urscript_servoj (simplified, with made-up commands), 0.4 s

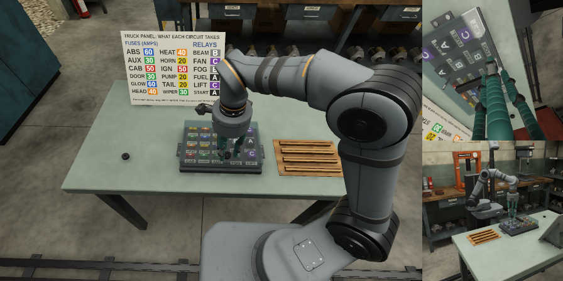R joints 65 -113 21 92 -23 80 96, 367 129 103, 0 -1 -100, -94 -33 0, 37. Torso joints 622. Base. Head 2 54. Camera 13 171 647, 59 2 -81, 3 -100 0
servoj([1.1304, -1.9769, 0.3626, 1.6016, -0.4011, 1.3982, 1.6803])
rq_move(181)
set_torso([0.622])
set_base([0.000, 0.000, 0.0000])
set_head([0.0302, 0.9366])

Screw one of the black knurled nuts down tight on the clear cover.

servoj([1.0047, -1.8779, 0.2970, 1.7030, -0.3932, 1.3510, 0.8028])
set_head([0.0281, 0.9365])
